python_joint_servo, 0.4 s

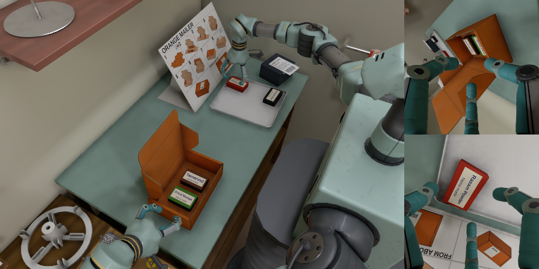R joints 76 54 -84 54 -123 97 64, 547 -532 72, 0 0 -100, 7 100 0, 81, tips 0 -60 147, 37 21 147, -37 22 147. L joints 41 67 -48 114 -85 71 102, 404 199 159, 3 -79 -62, -2 62 -79, 44, tips 0 30 146, 26 -15 147, -26 -15 146. Torso joints 408. Base. Camera 137 451 933, 33 -55 -76, -86 -51 -1
right.servo_j([1.324, 0.951, -1.463, 0.937, -2.146, 1.690, 1.111])
right.gripper.move(0.081)
right.move_thumb(0.000, -0.060, 0.147)
right.move_index(0.037, 0.021, 0.147)
right.move_middle(-0.037, 0.022, 0.147)
left.servo_j([0.711, 1.163, -0.832, 1.996, -1.487, 1.236, 1.781])
left.gripper.move(0.044)
left.move_thumb(0.000, 0.030, 0.146)
left.move_index(0.026, -0.015, 0.147)
left.move_middle(-0.026, -0.015, 0.146)
torso.move(0.408)
base.move(0.000, 0.000, 0.000)

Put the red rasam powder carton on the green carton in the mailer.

right.servo_j([1.230, 0.921, -1.435, 0.894, -2.119, 1.593, 1.128])
right.move_thumb(0.000, -0.061, 0.147)
right.move_index(0.038, 0.022, 0.147)
right.move_middle(-0.038, 0.022, 0.147)
left.move_index(0.026, -0.015, 0.146)
left.move_middle(-0.027, -0.015, 0.147)
